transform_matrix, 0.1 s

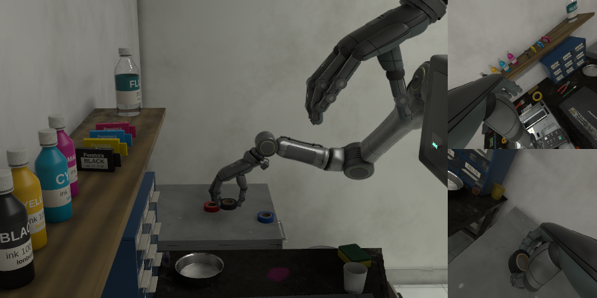R 666 -483 80, 8 -3 -100, 99 8 8, 55, tips 18 19 148, 25 91 149, 5 92 150, -15 85 145, -33 87 130. L 448 407 624, 0 0 -100, -100 0 0, 114, tips 18 13 147, 25 -124 148, 5 -124 149, -15 -125 145, -33 -123 122. Camera 635 1172 811, 3 -95 -31, -100 -3 0
right matrix: -0.082 0.993 0.082 0.666 0.996 0.085 -0.025 -0.483 -0.032 0.079 -0.996 0.080; gripper: 0.055; thumb: 0.018 0.019 0.148; index: 0.025 0.091 0.149; middle: 0.005 0.092 0.150; ring: -0.015 0.085 0.145; little: -0.033 0.087 0.130
left matrix: -0.001 -1.000 -0.002 0.448 -1.000 0.001 0.001 0.407 -0.001 0.002 -1.000 0.624; gripper: 0.114; thumb: 0.018 0.013 0.147; index: 0.025 -0.124 0.148; middle: 0.005 -0.124 0.149; ring: -0.015 -0.125 0.145; little: -0.033 -0.123 0.122

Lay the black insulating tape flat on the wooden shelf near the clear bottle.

right matrix: -0.104 0.990 0.090 0.669 0.994 0.107 -0.032 -0.472 -0.041 0.086 -0.995 0.100; gripper: 0.040; thumb: 0.018 0.023 0.148; index: 0.025 0.089 0.149; middle: 0.005 0.089 0.149; ring: -0.015 0.086 0.145; little: -0.033 0.088 0.130
left matrix: 0.000 -1.000 -0.001 0.449 -1.000 0.000 0.001 0.407 -0.001 0.001 -1.000 0.624
